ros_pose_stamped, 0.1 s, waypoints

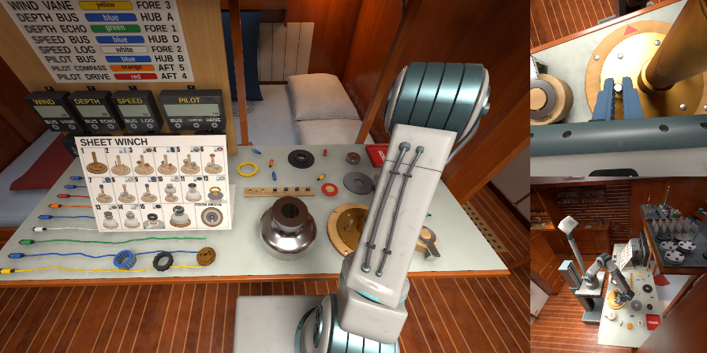R 355 -211 83, -56 15 -81, 26 97 0, 9. Base. Head -1 47. Camera 3 149 647, 68 -1 -73, -1 -100 0
pose: {position: {x: 0.3548, y: -0.2111, z: 0.0826}, orientation: {x: -0.123, y: -0.944, z: -0.040, w: 0.303}}
gripper: {position: 0.0087}
base: {forward: 0.0000, left: 0.0000, turn_left: 0.000}
head: {pan: -0.014, tilt: 0.823}

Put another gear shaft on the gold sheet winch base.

pose: {position: {x: 0.3548, y: -0.2114, z: 0.0710}, orientation: {x: -0.123, y: -0.945, z: -0.041, w: 0.302}}
gripper: {position: 0.0000}
base: {forward: -0.0002, left: 0.0000, turn_left: -0.001}
